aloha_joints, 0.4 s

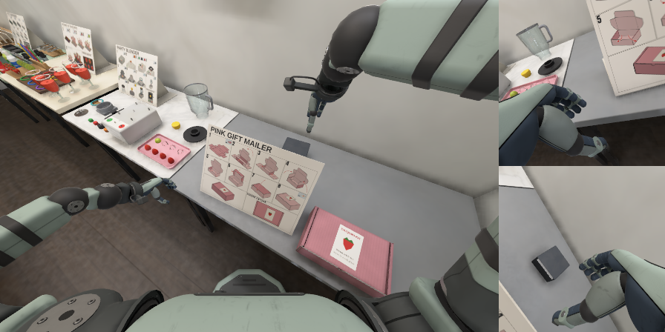R joints 156 17 41 97 60 -26 -4, 520 -173 1158, -9 2 -100, 95 -30 -9, 70, tips 12 -2 104, 17 80 106, 3 81 105, -10 81 102. L joints 43 89 121 118 32 1 -63, 434 304 882, -3 -42 -91, -100 9 -1, 52, tips 13 -7 104, 18 -72 105, 3 -72 105, -11 -73 102. Torso joints 725. Base. Head 0 52. Camera 128 0 1451, 61 0 -79, 0 -100 0
[0.753, 1.553, 2.107, 2.054, 0.564, 0.022, -1.101, 0.65, 0.013, -0.007, 0.104, 0.018, -0.072, 0.105, 0.003, -0.072, 0.105, -0.011, -0.073, 0.102, 2.715, 0.294, 0.719, 1.694, 1.039, -0.461, -0.062, 0.87, 0.012, -0.002, 0.104, 0.017, 0.080, 0.106, 0.003, 0.081, 0.105, -0.010, 0.081, 0.102, 0.725, 0.000, 0.000, 0.000, 0.000, 0.908]

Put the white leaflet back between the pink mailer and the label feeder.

[0.753, 1.554, 2.107, 2.056, 0.565, 0.024, -1.101, 0.65, 0.012, -0.006, 0.104, 0.018, -0.072, 0.106, 0.003, -0.072, 0.105, -0.011, -0.072, 0.102, 2.716, 0.291, 0.718, 1.690, 1.041, -0.465, -0.064, 0.87, 0.012, -0.002, 0.104, 0.017, 0.080, 0.106, 0.003, 0.080, 0.105, -0.010, 0.081, 0.102, 0.725, 0.000, 0.000, 0.000, 0.000, 0.908]
